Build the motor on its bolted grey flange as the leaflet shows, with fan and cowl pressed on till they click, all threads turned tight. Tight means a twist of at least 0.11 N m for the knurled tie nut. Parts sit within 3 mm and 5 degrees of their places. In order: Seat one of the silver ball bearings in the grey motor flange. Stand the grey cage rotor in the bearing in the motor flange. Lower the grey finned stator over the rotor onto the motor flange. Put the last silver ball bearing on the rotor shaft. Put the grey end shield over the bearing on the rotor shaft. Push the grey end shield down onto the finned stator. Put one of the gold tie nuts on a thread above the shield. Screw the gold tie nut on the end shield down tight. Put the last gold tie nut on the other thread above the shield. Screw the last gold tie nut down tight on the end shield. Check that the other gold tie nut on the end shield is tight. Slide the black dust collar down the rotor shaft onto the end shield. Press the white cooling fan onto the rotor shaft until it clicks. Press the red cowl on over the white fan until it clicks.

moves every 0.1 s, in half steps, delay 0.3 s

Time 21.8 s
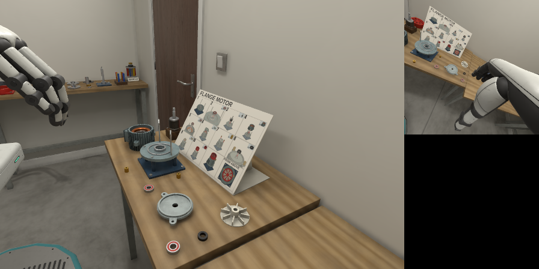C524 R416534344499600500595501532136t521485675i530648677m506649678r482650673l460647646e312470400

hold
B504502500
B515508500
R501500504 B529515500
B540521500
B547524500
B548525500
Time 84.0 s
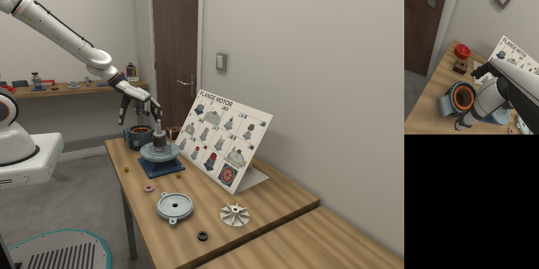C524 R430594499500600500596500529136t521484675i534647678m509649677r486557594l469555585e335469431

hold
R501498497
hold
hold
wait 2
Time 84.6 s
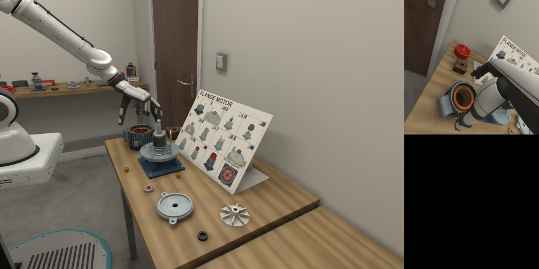C524 R430594499500600500596500529136t521484675i534647678m509649677r486557594l469555585e335469431

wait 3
R503510497
R505524496
R503536497
R501538497502500499500
R499530498
R497522499
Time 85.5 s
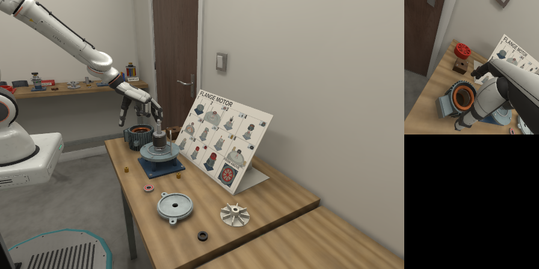C524 R431597498500600500596500529136t521484675i534647678m509649677r486557594l469555585e336469433

hold
hold
hold
hold
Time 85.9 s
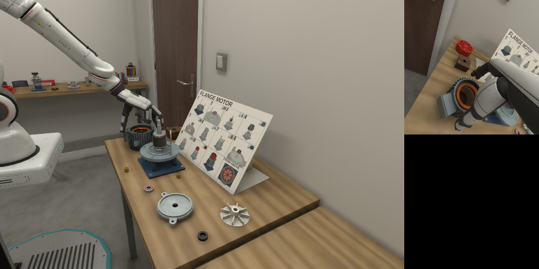C524 R431604498500600500596500529136t521484675i534647678m509649677r486557594l469555585e341470436

hold
Rt500510501i500495500m500494500
Ri500495500
Rt500508501i500497500m500494501
Rt500506500i501503498m500494500
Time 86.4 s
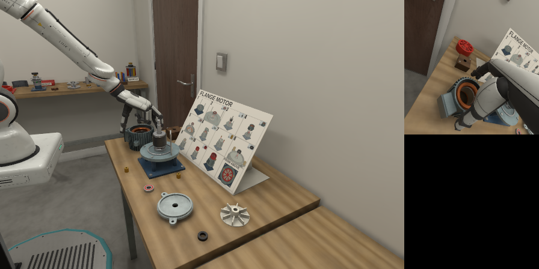C524 R431604499500600500596500529136t521484675i534647678m509649677r486557594l469555585e341470436

R499500498t500506500i501510497m500494500
Rt500501500m500495500
Rm500494500
Rm500495500
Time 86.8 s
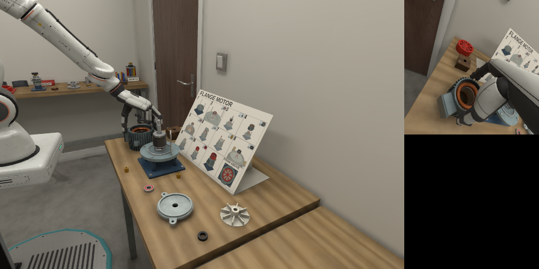C524 R431604499500600500596500529123t521495676i533637680m509642678r486557594l469555585e341470436

Rm500495500
Rm500495500
Rt500518502i500497501m500493500r500500498l501501498
Rt501536501i499488502m500485499r500500496l501501496
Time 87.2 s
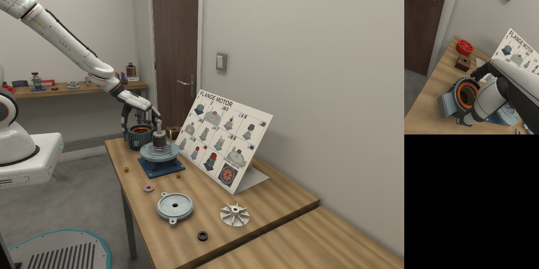C524 R431604499500600500596500529121t522495676i534642679m509634678r486557594l469555585e341470436

Rt502550498i499481503m499478498r500500496
Rt502547498m499477498r500500496l501501496
Rt502547497i499487502m499474498r500500496l501501496
Rr500500496
Rr500501496l500501497
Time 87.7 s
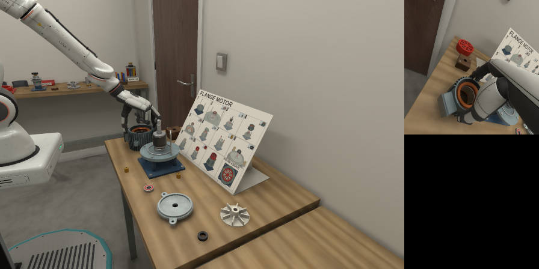C524 R430604498500600500596500529112t522500677i533634681m509633678r486557590l470556581e341470436

Rr500501496l500501497
hold
R504492501t501546497r499501496l500501497
R504480499
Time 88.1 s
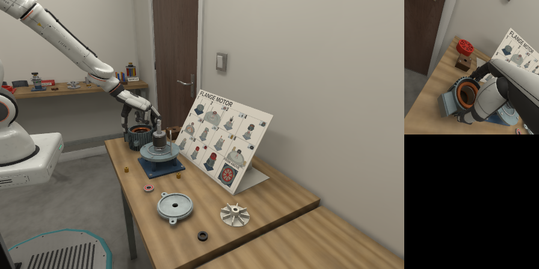C524 R430604498500600500596500529112t522500677i533635681m508633678r486558585l470558577e341470436

R504460499500498500500
R503434501502492499500t501546497m500475497r500502498l500501499
R501418502502488499500
R499402498500486500500
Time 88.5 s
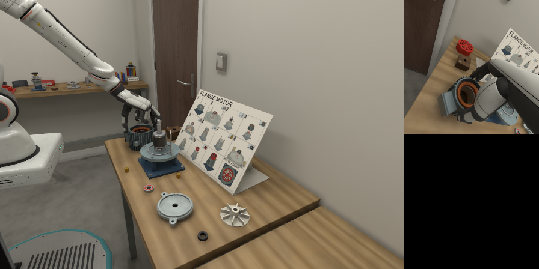C524 R431604498500600500596500529112t522501677i533636681m508634678r486559581l469559574e340470435

R501406496500482500500
R504412494500480500500
R505424490500480500500
R510424486500476500500
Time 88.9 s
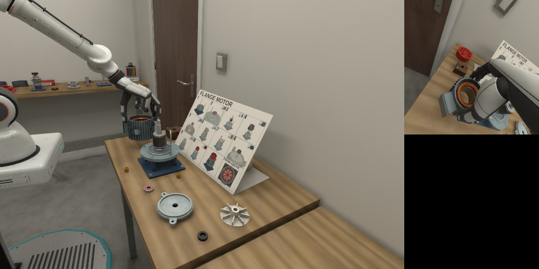C524 R431587498500600500593500538112t522502677i533636681m508635678r486560580l469560573e332469429

R512424479500474500500
R517424475500474500500
R520426467500472500500
R525428462500470500500
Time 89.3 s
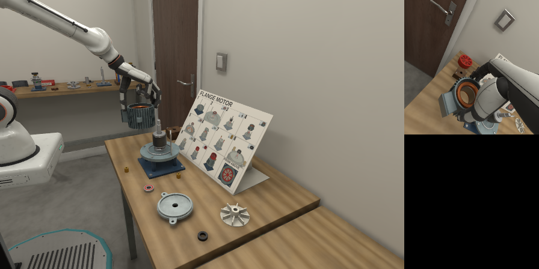C524 R433574496500600500585500553112t522502677i533636681m508635678r486560580l469560573e325470425

R527432457500470500500
R532438451500470500500
R534446446501470502500
R536452441499472503500
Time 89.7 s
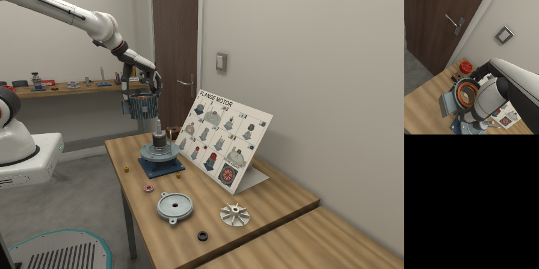C524 R437562490500600500573500568112t522502677i533636681m508635678r486560580l469560573e323470426

R538456438498472501500
R539460436498472501500
R540468433499474503500
R542478432499478503500
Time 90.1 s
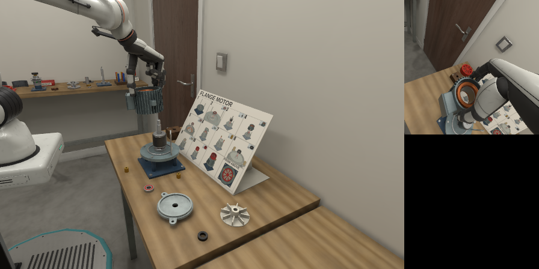C524 R444552479500600501556499583112t522502677i533636681m508635678r486560580l469560573e329469429

R541494435498482501500
R533510444498486501500
R519526464499492503500
R507532485
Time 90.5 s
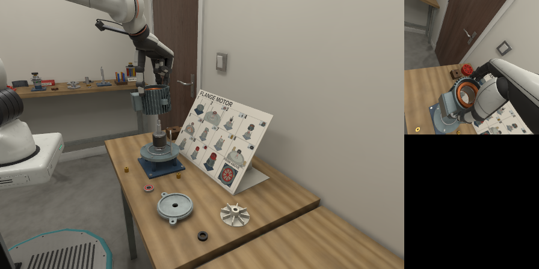C524 R455548464501600501537499593112t522502677i533636681m508635678r486560580l469560573e343470430

R499524496498500501500
R496512501
hold
hold
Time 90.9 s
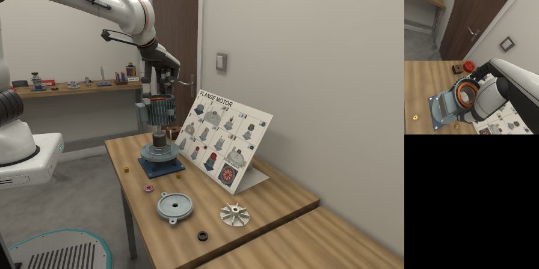C524 R460556457499600501532499595112t522502677i533636681m508635678r486560580l469560573e352471429

R497486499
hold
hold
hold
R496486499
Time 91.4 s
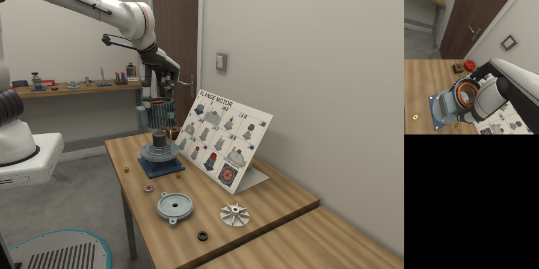C524 R460558457500600501532500595112t522502677i533636681m508635678r486560580l469560573e353471429

R494486500
hold
hold
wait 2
R499488498501498502500
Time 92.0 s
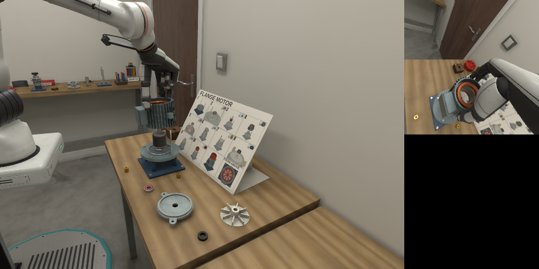C524 R459558457500600500532500595112t522502677i533636681m508635678r486560580l469560573e352471429

R499490496502498506500
R500492494504498505500
R500492494504498505500
R501490496504498505500
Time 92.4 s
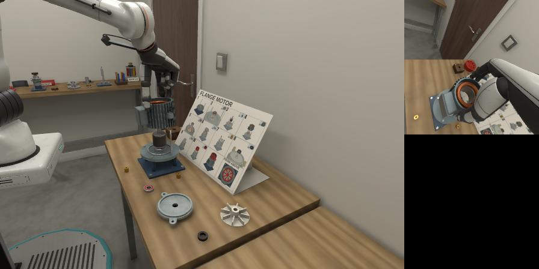C524 R459558457500600501532500595112t522502677i533636681m508635678r486560580l469560573e353472429

R499492496502500506500
R497494499
R497494499
R497496499
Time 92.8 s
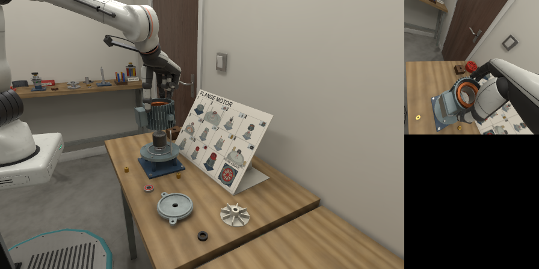C524 R459559456495600504530498595112t522502677i533636681m508635678r486560580l469560573e357472428

R497498499
R497498499
R498496501
R498496501
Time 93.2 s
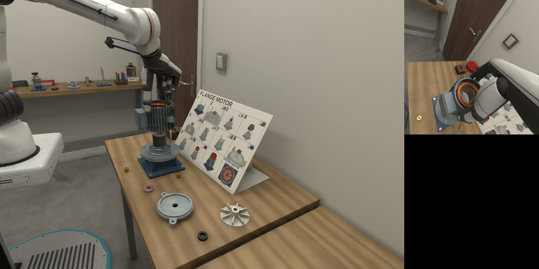C524 R459561456494600504530498595112t522502677i533636681m508635678r486560580l469560573e358473428

R497496499
R497496499
R497496499
R498496501
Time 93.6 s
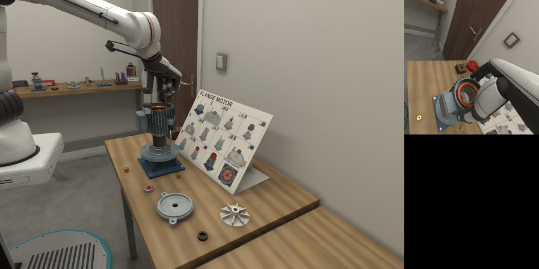C524 R459563456494600504530498595112t522502677i533636681m508635678r486560580l469560573e358473428

R497496499
R497496499
R497496499
R498496501
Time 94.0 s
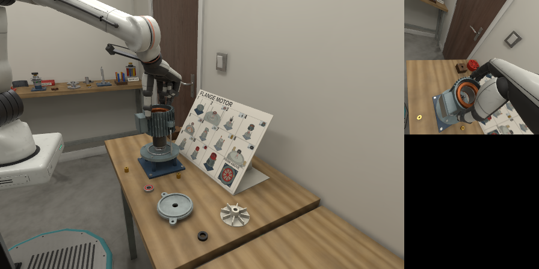C524 R459565456494600504530498595112t522502677i533636681m508635678r486560580l469560573e359473428

R498496501
R497496499
R497496499
R499496498
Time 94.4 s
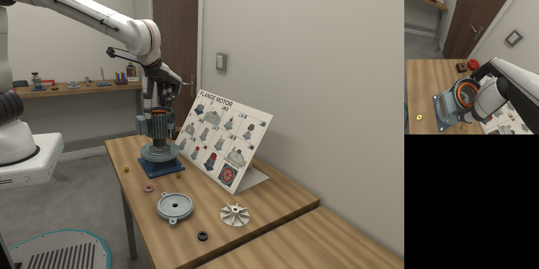C524 R459567456494600504530498595112t522502677i533636681m508635678r486560580l469560573e359473428

R499498498
R497498499
R497496499
R497496499
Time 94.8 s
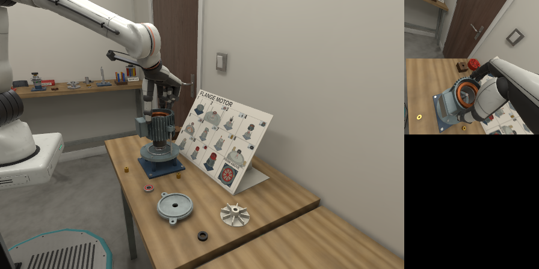C524 R459569456494600504530498595112t522502677i533636681m508635678r486560580l469560573e360473428

R499498498
R499498498
R497496499
R497496499
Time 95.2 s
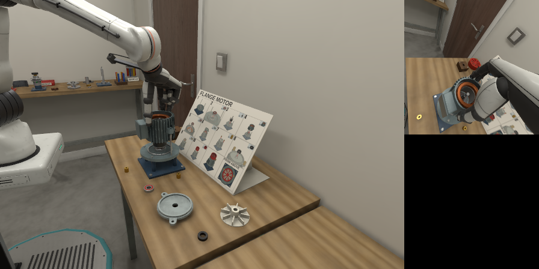C524 R459572456494600504530498595112t522502677i533636681m508635678r486560580l469560573e361474428

R497496499
R499498498
R499498498
R497496499
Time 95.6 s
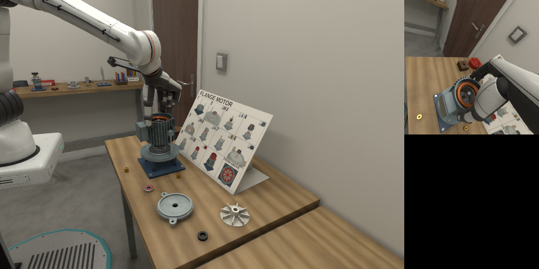C524 R459574456494600504530498595112t522502677i533636681m508635678r486560580l469560573e361474428

R497496499500500500500
R497496499
R497498499
R498498501
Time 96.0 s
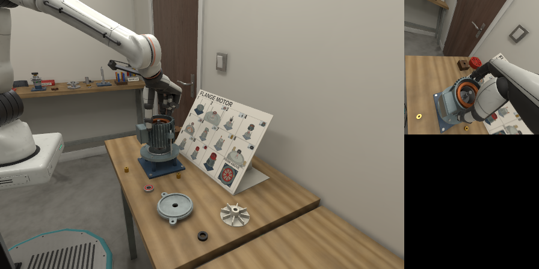C524 R459576456494600504530498595112t522502677i533636680m508635678r486560580l469560573e362474428

R498498501
R497496499
R499496498
R499496498
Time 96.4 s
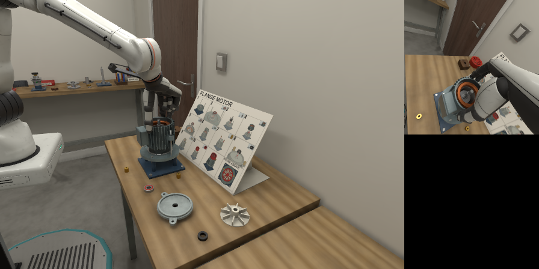C524 R459578456494600504530498595112t522502677i533636681m508635678r486560580l469560573e363474428

R497496499
R497496499
R500496500
R500496500
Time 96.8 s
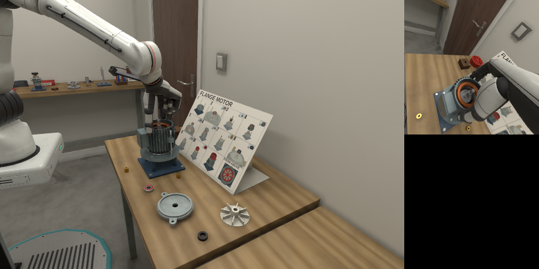C524 R459581456494600504530498595112t522502677i533636681m508635678r486560580l469560573e364475428

R497496499
R497496499
R497498499
R499498498
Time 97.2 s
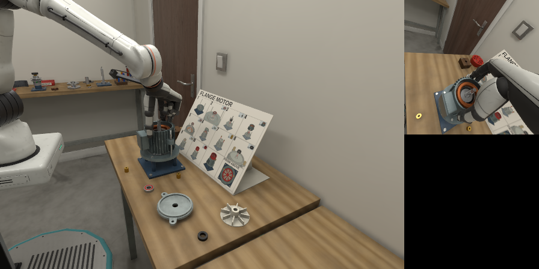C524 R459583456493600504530498595112t522502677i533636681m508635678r486560580l469560573e365475428

R497498499
R497496499
R497498499
R497502499
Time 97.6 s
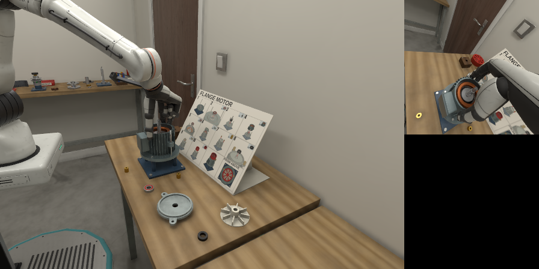C524 R459585456494600504530498595112t522502677i533636680m508635678r486560580l469560573e366475427

R497486499
hold
hold
hold
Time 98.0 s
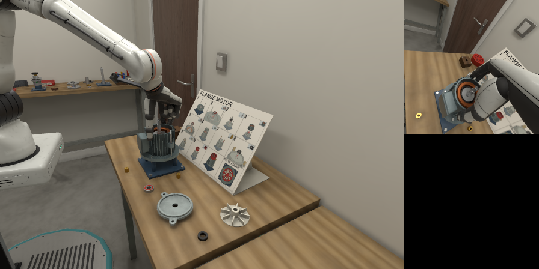C524 R459586456494600504530498595112t522502677i533636680m508635678r486560580l469560573e366476428

hold
hold
R497500499t501534499i499489502m501480499
Rt500512501i500496501m500493500
Rt500499500i500501500m500501500
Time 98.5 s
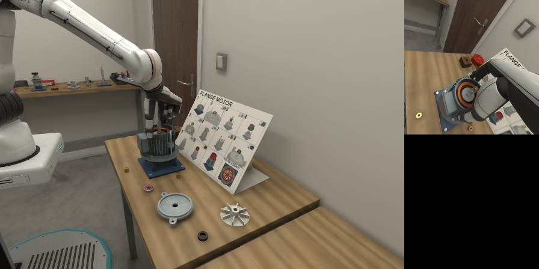C524 R459585456493600504530498595112t522502677i533636680m508635678r486560580l469560573e366476428

Rt500498500m500501500
Rt500498500i500501500m500501500
Rt500498500i500501500m500501500
Rt500493500i500502499m500507500r500499502l500499502
Rt500488498i500506498m501512499r500498506l500500504
Rt500489499i500508498r500498505l500498505
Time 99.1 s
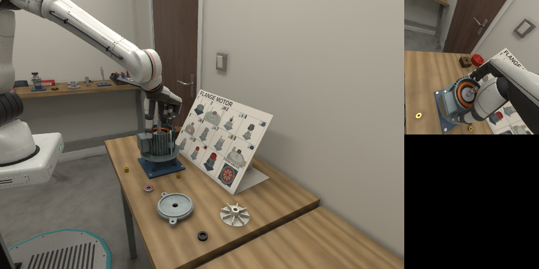C524 R459585456494600504530498595118t522499677i534639680m508638678r486560580l469560573e366476428

Rm501504500r500498509l501497508
Ri500503499l502496505
Rr500499506l501499503
R498496501r500500503l501500503
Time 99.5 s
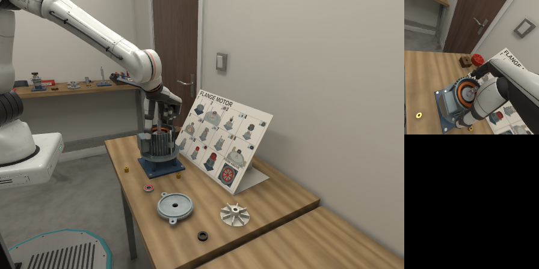C524 R459586456494600504530498595136t522488676i534645678m508648678r486558585l468559576e366476427

R497488499r500500502
R497476499
R497460499i500502499r500500501
R497450499
